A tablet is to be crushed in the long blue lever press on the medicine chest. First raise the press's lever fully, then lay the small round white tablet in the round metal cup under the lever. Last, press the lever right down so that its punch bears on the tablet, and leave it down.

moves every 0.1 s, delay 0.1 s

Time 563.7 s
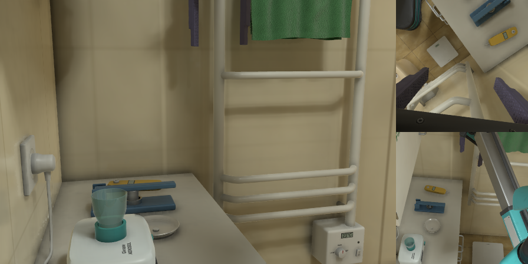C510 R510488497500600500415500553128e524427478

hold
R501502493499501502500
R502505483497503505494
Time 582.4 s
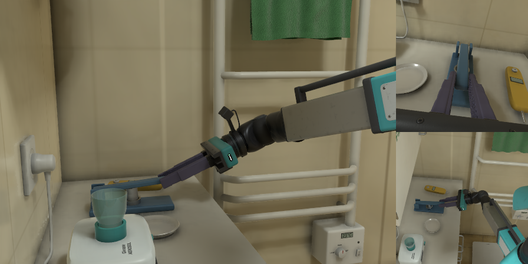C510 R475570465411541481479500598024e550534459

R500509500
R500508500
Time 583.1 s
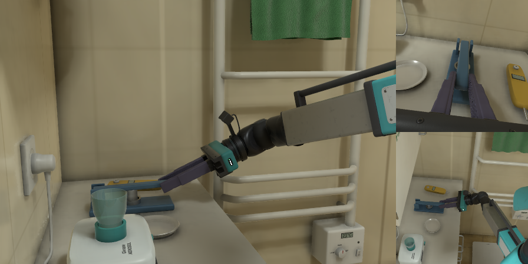C510 R475570465411540481479500598024e550535459

R500502500501500498524
R500502500
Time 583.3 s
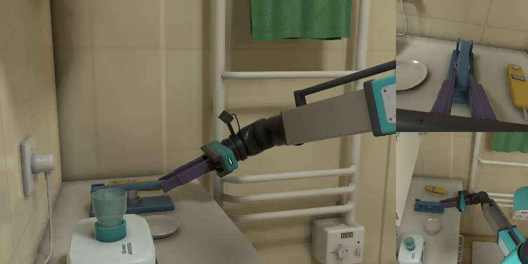C510 R475570465411541481479500598024e550534459

hold
hold
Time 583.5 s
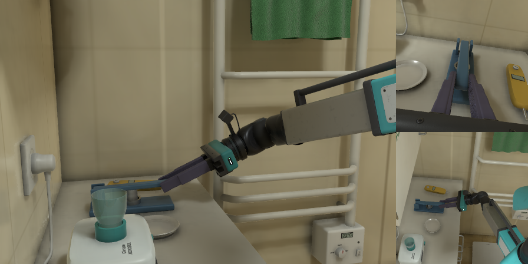C510 R475570465411541481479500598024e550534459

hold
hold
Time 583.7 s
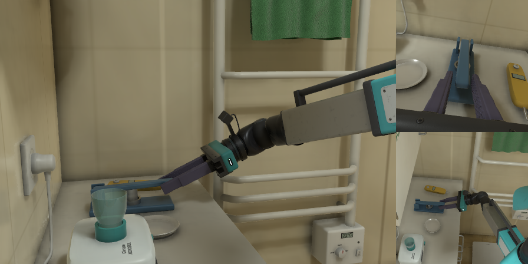C510 R475571465411542481479500598048e550534458

R501498500
R508494502
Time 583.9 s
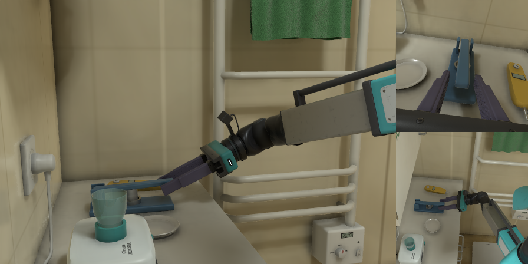C510 R475571465411542481479500598048e550534458

R516489504500500500511
R523480505
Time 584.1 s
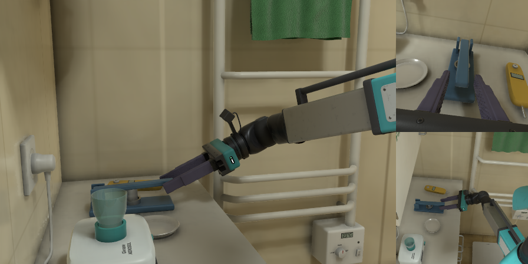C510 R478568466411542481479500598059e553532459

R525473505500500500515
R521468504
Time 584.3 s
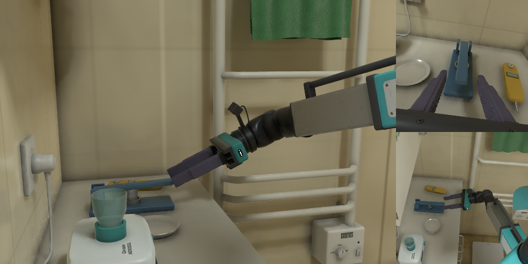C510 R484563467411542482479500598074e558527459

R515468503500500500506
R509473502
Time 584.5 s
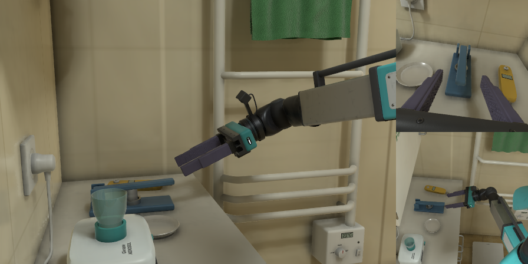C510 R487556468411542482480499598080e561521459

R504481501
R501490501
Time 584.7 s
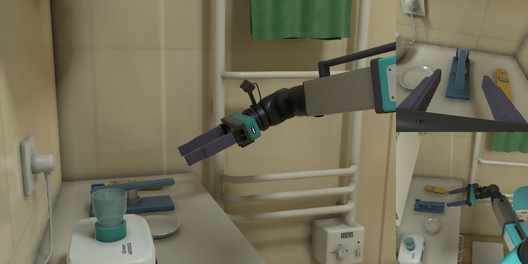C510 R488551468411542482480500598080e562517459

hold
hold
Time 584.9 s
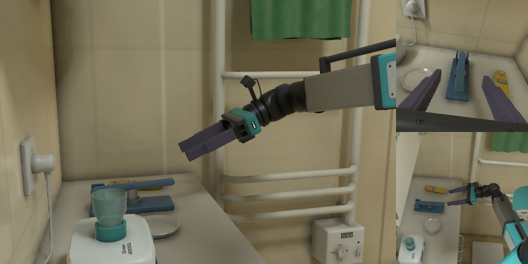C510 R488551468411542482479500598080e562516460

R500500500
hold
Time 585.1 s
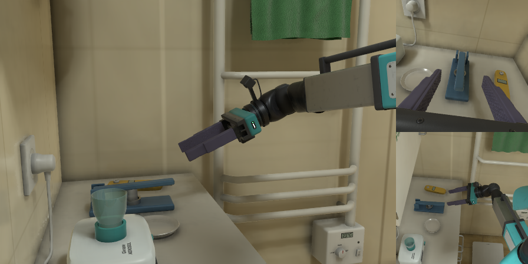C510 R488551468411542482479500598080e562516460

hold
hold
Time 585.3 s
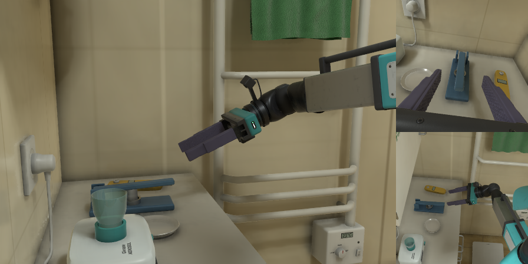C510 R488551468411542482479500598080e562516460

hold
hold
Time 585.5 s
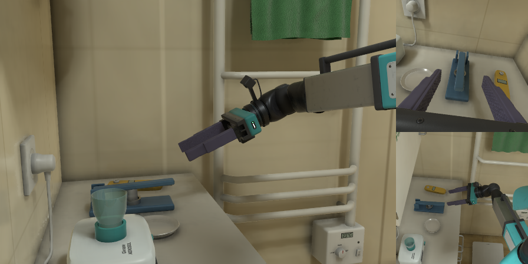C510 R488551468411542482479500598080e562516460

done
